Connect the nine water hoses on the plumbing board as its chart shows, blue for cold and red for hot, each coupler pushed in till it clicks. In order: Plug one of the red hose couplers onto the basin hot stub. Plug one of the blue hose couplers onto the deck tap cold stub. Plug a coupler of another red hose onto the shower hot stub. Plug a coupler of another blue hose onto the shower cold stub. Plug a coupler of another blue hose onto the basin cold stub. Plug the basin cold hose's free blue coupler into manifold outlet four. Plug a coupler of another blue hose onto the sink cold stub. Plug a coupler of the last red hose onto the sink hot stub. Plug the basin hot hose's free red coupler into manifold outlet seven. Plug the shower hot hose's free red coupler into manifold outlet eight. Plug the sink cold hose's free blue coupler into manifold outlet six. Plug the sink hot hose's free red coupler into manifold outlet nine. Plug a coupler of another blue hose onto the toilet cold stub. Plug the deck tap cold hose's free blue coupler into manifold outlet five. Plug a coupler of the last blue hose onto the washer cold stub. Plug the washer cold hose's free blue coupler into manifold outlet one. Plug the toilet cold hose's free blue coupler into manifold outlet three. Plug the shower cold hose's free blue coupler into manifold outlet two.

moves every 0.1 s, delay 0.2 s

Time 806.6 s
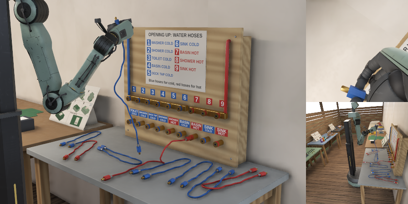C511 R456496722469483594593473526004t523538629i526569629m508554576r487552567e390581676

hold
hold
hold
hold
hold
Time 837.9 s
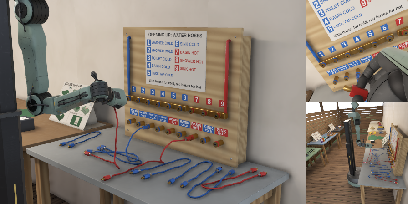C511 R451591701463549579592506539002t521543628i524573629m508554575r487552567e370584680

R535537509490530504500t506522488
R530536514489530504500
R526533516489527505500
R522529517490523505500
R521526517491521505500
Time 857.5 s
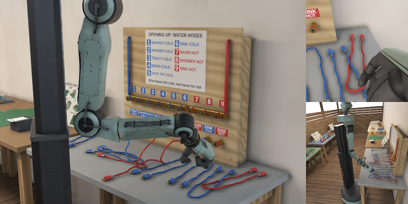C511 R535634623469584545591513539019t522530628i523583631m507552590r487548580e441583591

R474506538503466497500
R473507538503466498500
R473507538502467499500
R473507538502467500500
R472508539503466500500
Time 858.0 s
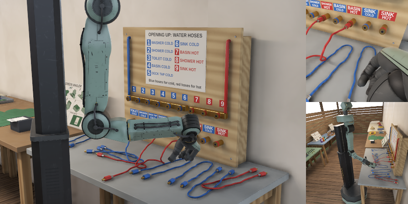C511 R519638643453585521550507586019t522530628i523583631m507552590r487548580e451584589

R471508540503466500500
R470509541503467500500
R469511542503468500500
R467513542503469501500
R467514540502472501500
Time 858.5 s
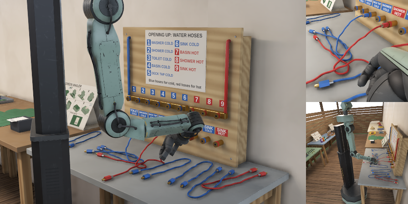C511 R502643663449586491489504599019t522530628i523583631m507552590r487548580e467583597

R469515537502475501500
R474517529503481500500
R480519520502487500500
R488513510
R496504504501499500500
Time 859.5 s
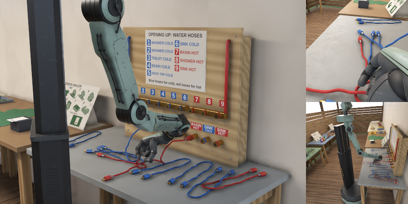C511 R484654682458586470442500582019t522530628i523583631m507552590r487548580e477578615

R489512484504500502500
R487516480504500502500
R487516481504501502500
R489515485503501501500
R493515490503500501500
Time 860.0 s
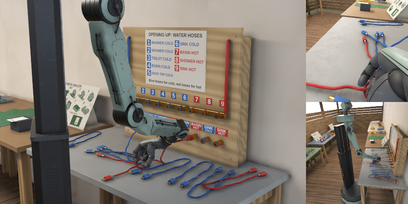C511 R480659676456586475442495582019t522530628i523583631m507552590r487548580e473581609

R497513495
R499509498
R500505499
hold
Rt500500501
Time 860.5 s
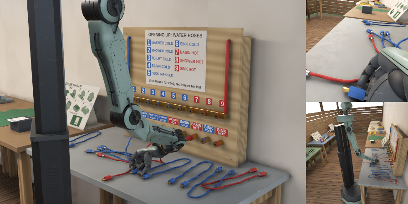C511 R477666672454586478443491582019t522530628i523583631m507552590r487548580e472581608

Rr500500499
Ri500499500
Rt500504500i500495500
hold
Rt500504500i501495500
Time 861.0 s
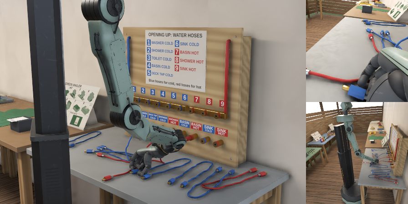C511 R477666672455586478443491582018t522530629i523583631m507552590r487549580e472581607

Ri501495500
Rt500502500i501495500
Rt500502500i500499500
Rt500503500
Rt500503500
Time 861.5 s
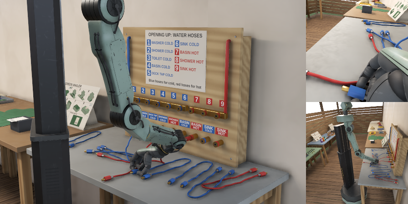C511 R477666672455587478443491582009t523535628i524576631m508552589r487549579e472581607

Rt500503500
Rt500503500
hold
Rt500504497i501493497m500501499r500500499
Rt501513493i503484492m500500497r500500497
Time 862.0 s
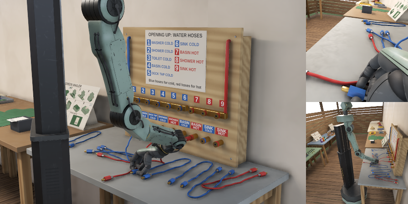C511 R477666672455587478443491582006t523539629i524577631m508552589r487549579e472581607

Rt502521488i504477487m500500496r500500496
Rt503521488i504479488m500500496
Rt503521489m501500496r500500497
Rt503521489i503479488m501500496r500500497
Rm500500496r500500497
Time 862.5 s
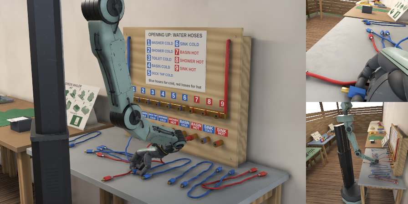C511 R477666672455587478443491582002t522541627i525573629m508552585r487549576e472581607

Rt503522488m500500496r500501497
R500500500i505478488m500500496r500501497
R500490503499502500500
R500476507499505500500m500501497r500501497
R500469513499513499500t503520490i504480489r500501497
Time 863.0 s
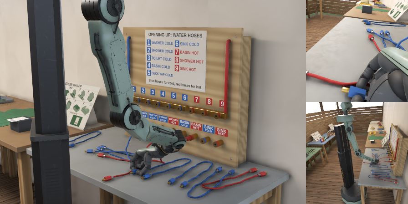C511 R477665672455586478443491582002t522541628i524573630m508552578r486550571e471581607

R499468517497522499500t503518491i504482490m500501498r500501497
R499469520496528499500t503521489i504480488m500501499r500501498
R500470523496531499500t504523487i505478486
R500474524496532499500
R500478522496531500500
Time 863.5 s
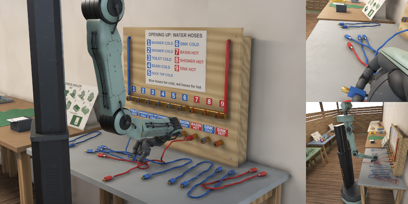C511 R477649682451587491476497597003t522541628i524572631m508554575r486552567e460584594

R499481520497530500500
R499483519497528500500
R499484518497526500500
R500486517498524501500
R499487516498523501500
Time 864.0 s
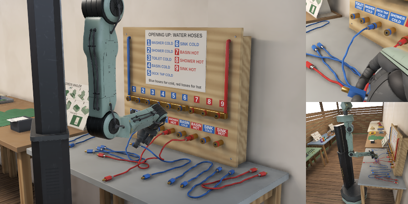C511 R476638694452587511531505595003t522542628i524572631m508554575r486552567e453584585

R499488515498522501500
R499488516498521501500
R499488516498521501500
R499487517498522501500
R499487517499522501500
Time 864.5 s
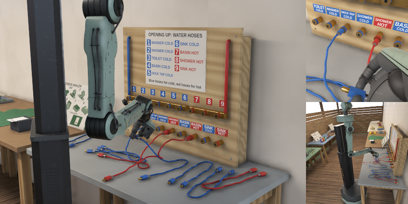C511 R476631704458587526567510574003t522542628i524572631m508554575r486552567e454584583

R499488517499522502500
R499487518499524502500
R500486520498526502500
R500486522499527503500
R500485525499530503500
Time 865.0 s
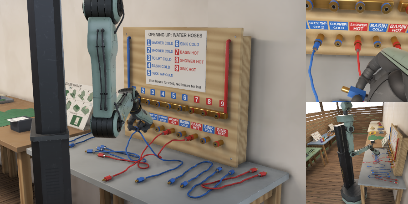C511 R476624714470586541591514538003t522542628i524572631m508554575r486552567e456584593

R500483527499533504500
R501482529499533504500
R502482530500533504500
R503483531500532504500
R504484531500530504500
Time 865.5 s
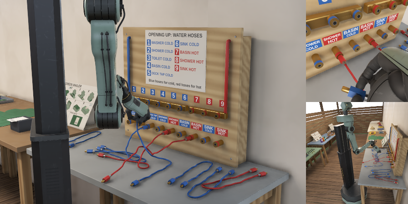C511 R478615729492585552596521481003t522542628i524573631m508554575r486552567e455579620

R506485531500528503500
R508485532501527503500
R512488530501520502500
R515493526500512501500
R512497517500505501500
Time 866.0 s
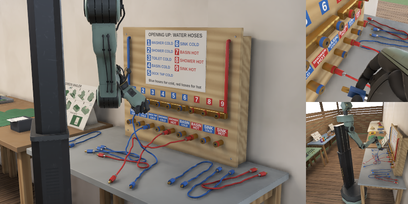C511 R482607746516584553571527435003t522542628i524573631m508554575r486552567e453564651

hold
Rt503522487
Rt503518490i504481489
R500499500t502514493i503485492m500500499r500501499
Rt501511495i502488494
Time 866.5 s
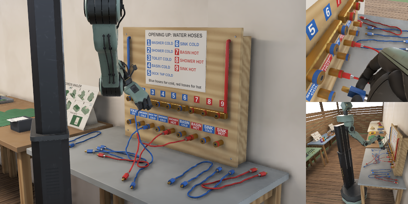C511 R486606752519584551566528430003t522541628i524573631m508554575r486552567e454559656

Ri503487493
Rt501510495i502489494m500500501r500500501
R500499500r500499501
hold
hold
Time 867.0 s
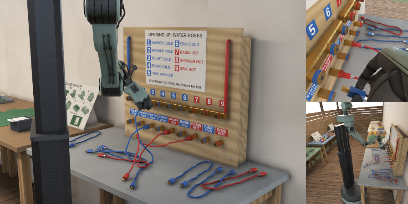C511 R486606752519584551566528430003t521541628i524573631m508554575r486553567e454559656

hold
R500500500
hold
hold
hold
hold
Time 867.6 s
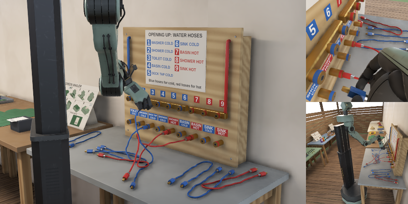C511 R486605752519584551566528430003t521541628i524573631m508554575r486552567e454559657

R500501500
R500506500e500505501
R500512500e500513501
R500519499e500519500
R500523500e500520500
R500525500e500520500
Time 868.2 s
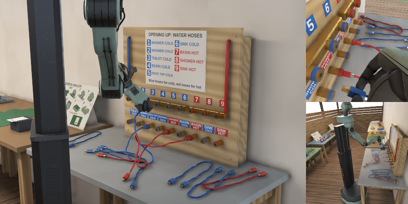C511 R486611752519584551566528430003t521541628i524573631m508554575r486552567e454564657

R500522500e500520500
R500519499e500520500
R500519499e500520500
R500520499e500520500
R500518500e500519501
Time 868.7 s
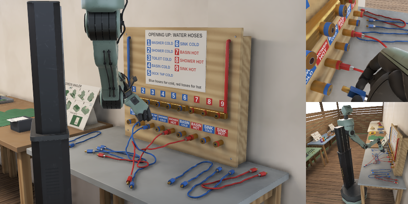C511 R486623752519584551566528430003t522541628i524573631m508554575r486552567e454575657

R500518500e500519501
R500518500e500519501
R500519499e500519500
R501519500e500519500
R501519500e500519501
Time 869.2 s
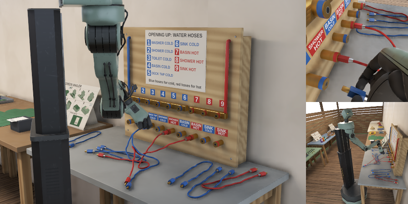C511 R486634752519584551566528430003t522541628i524572631m508554575r486552567e454586657

R500518500e500519501
R500514500e500519501
R500507499e500514501
hold
hold
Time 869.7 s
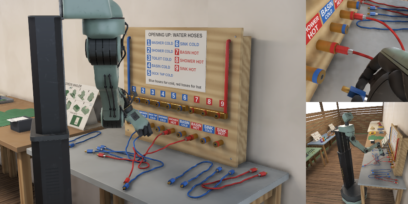C511 R486642752519584551566528430003t522541628i524572631m508554575r486552567e454595657

hold
hold
hold
hold
R500500500
R501500501
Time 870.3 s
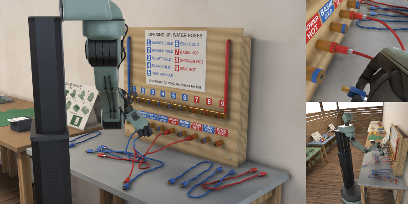C511 R486642752519584551566528430003t522541628i524572631m508554575r486552567e454595657

R505500503
R510501506
R513501507
R513500507499500500500
R513500508
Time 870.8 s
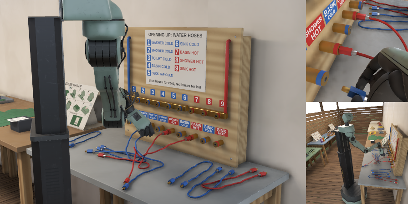C511 R490642754519584551566528430003t522541628i524573631m508554575r486552567e456594659

R512500507
R507500504
R502499501
hold
hold
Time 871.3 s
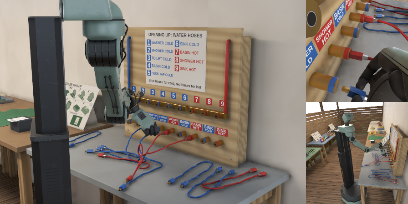C511 R495642757519584550566527430003t521541628i524573631m508554575r486552567e458591662

hold
hold
hold
R500500499
hold
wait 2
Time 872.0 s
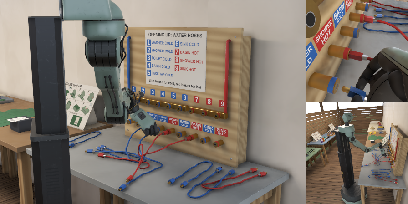C511 R494642757519584550566527430003t521541628i524573631m508554575r486552567e458591662

hold
hold
R502500502
R504500504
R504499504
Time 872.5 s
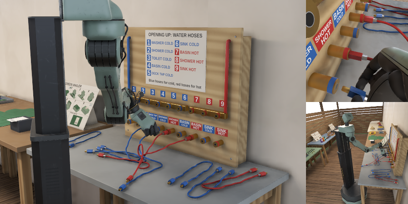C511 R495642757519584550566527430003t521541628i524573631m508554575r486552567e458590662

R503499503499500500500
R503499502
R503499502498500502500
R502497502495499506500
R502495502492498508500i503487493
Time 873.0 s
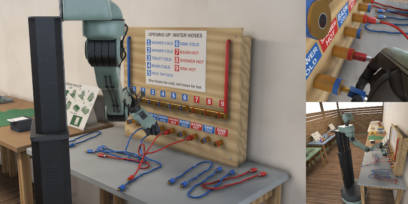C511 R496642759518585549566526430003t521541628i524573631m508554575r486552567e459588665

R503495503492498508500t502511495
R503495504493498507500t502513494i503485491
R502496504496499504500t503515493i503483490
Rt503518491i503481488
Rt503520490i503478486
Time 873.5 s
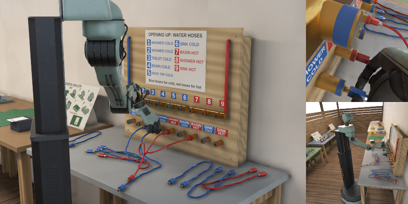C511 R497641759506592538565526428003t521542628i525573631m508554575r486552567e463579672

R501497503t504521488i501476484
hold
Rt505520489i505478486
Ri505478485
R501500500500499500500t504521488i505477484
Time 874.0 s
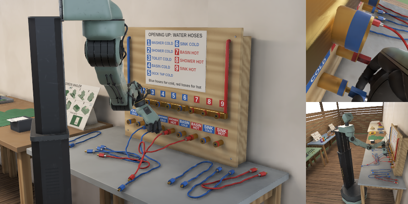C511 R497640760506592538565526428002t521542628i524573631m508554575r486552567e463578672

R502498503500497500500
R504497506500496500500
R505496508
R506496510500499500500
R506496512
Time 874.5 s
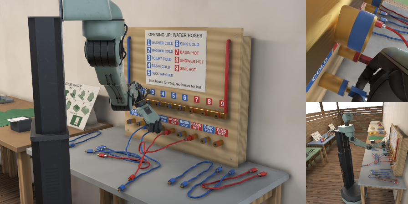C511 R498640760504593538567525431002t521542628i524573631m508554575r486552567e464578672

R507496513t506521487i505477485
R505496511
hold
hold
R502498505t503511495i502487494
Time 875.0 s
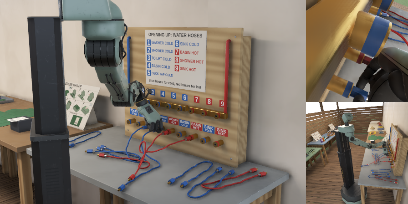C511 R499640762504593537567525430002t519543627i524574631m508554575r486552567e464574675

R501499502t500499500i500499500
R501500501i500501500
Rt500499500
R499501500t500499500i500501500
Rt500498500i500501500
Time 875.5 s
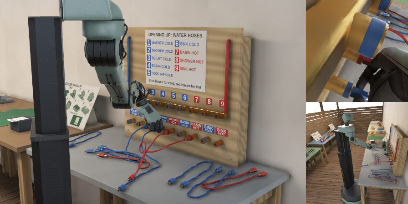C511 R499640762504592538568525431003t519542627i523575632m508554575r486552567e464576674

Rt500494500i499505500m500500501r500500501
R499499499t502488501i499508499m500499506r500498506
R497488494501500498500t502489502i499508498m500499507r500497508
R495478487502501496500t503494501i500504499m500500507r500497508
R490477482505502491500i500501500m500500507r500499506
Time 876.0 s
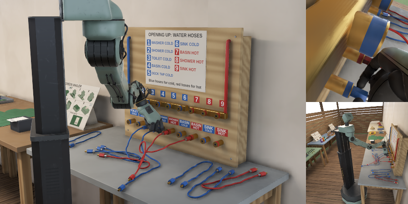C511 R499639762504592538568525431015t520533628i523582631m508553579r486550571e463579672

R486481479508504485500i500499501m500499506r500500504
R482485477508504483500i500499500m500499505
R480492477506503488500
R481499479503502493500r500500501
R489501487
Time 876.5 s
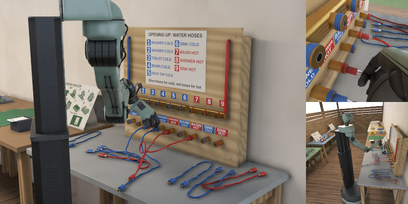C511 R492628751525584548570519431019t522530629i523583631m508552589r486549579e454595658

hold
R500501500
hold
hold
R500495499e500497500
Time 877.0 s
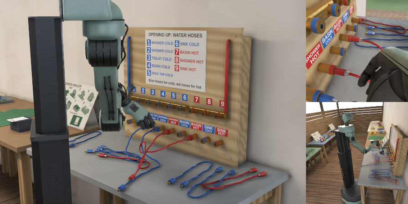C511 R489628747529583549569517430019t522530629i523583630m508552589r486548580e452597655

R500488499e500489500
R500481500e500482500
R500476500e500479501
R500475500e500479501
R500478500e500480500
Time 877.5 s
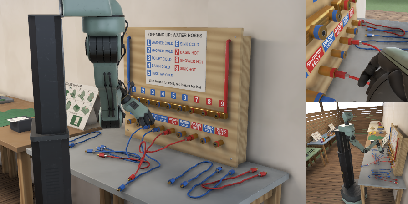C511 R489622747529583549569517430019t522530629i523583630m508552589r486548580e452590655

R500481499e500481500
R500482499e500481499
R500481500e500480500
R500480500e500480500
R500480500e500480500
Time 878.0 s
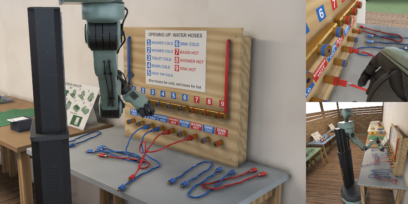C511 R489610747529583549569517430019t522530629i523583630m508552589r486548580e452579655

R500483500e500480499
R500489500e500484499
hold
hold
hold
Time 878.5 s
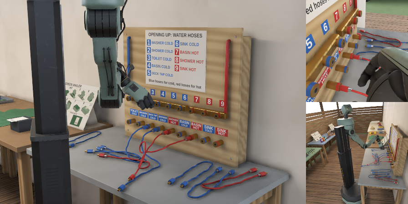C511 R489602747529583548569517430019t522530629i523583630m508552589r486548580e452571655

hold
hold
R505503486500499500500
R511508473500497500500
R514512468500488500500
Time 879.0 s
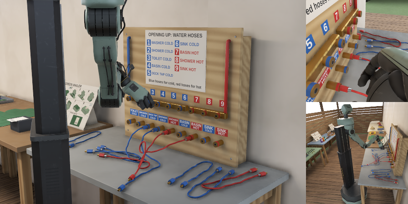C511 R489603745529583549570517430019t522530629i523583630m508552589r486548580e453573653

R514513469499479500500
R515515469499475499500
R514515470499472499500
R513515470499470499500
R513514470499469499500
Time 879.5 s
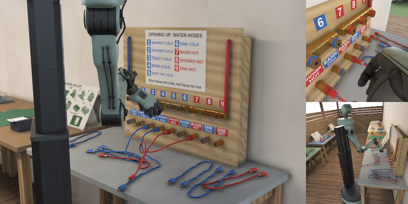C511 R496610728508584554591516461019t522530629i523583630m508552589r486548580e458588625

R512513472500469499500
R511512474500471499500
R510512477500473499500
R509511480500474499500
R508510481500475499500
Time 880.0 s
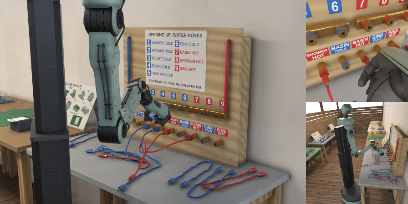C511 R501617713479585549598514516019t522530629i523583630m508552589r486548580e459594599

R508509481501476499500
R508509481501477499500
R508509482501477499500
R508510482501476499500
R509510482501475499500
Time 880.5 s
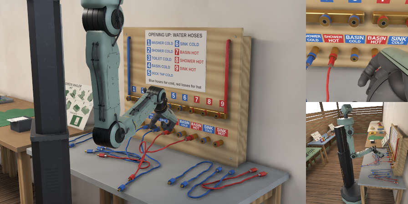C511 R505623703461584536580512558019t522530629i523583630m508552589r486548580e458594593

R509509482501474498500
R509510481501472498500
R509511480501471499500
R510511479502469499500
R511512477501467499500
